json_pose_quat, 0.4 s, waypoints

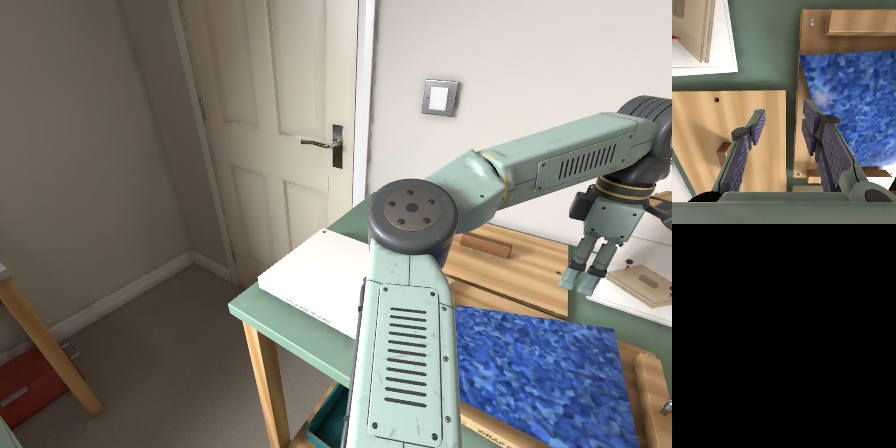R 803 -63 107, 0 0 -100, -100 -1 0, 48. Base. Head 34 31. Camera 231 51 453, 71 48 -52, 56 -83 0
{"arm": {"position": [0.803, -0.063, 0.107], "rotation": [0.001, 0.709, -0.705, 0.000], "gripper": 0.048}, "base": [0.000, 0.000, 0.000], "head": [0.595, 0.547]}

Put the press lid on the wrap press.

{"base": [0.055, 0.070, 0.001]}
